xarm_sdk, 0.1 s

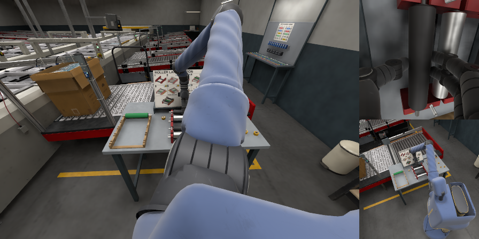R 283 -953 69, -12 30 -95, -30 90 32, 33, tips 0 -27 175, 15 28 178, -15 28 178. Base. Head -74 37. Camera 76 -95 653, 22 -77 -60, -96 -28 0
arm.set_servo_cartesian([282.7, -952.8, 68.6, 161.5, -1.2, -161.2])
arm.set_gripper_position(184)
arm.move_thumb(0.0, -27.3, 175.3)
arm.move_index(15.2, 27.9, 178.1)
arm.move_middle(-15.2, 28.5, 178.0)
base.move(0.0, 0.0, 0.0)
head.move(-73.8, 36.7)

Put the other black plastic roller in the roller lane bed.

arm.set_servo_cartesian([282.2, -952.5, 63.7, 161.5, -1.2, -161.3])
arm.set_gripper_position(102)
arm.move_thumb(0.0, -1.1, 164.9)
arm.move_index(15.2, 4.7, 170.0)
arm.move_middle(-15.2, 4.7, 170.0)
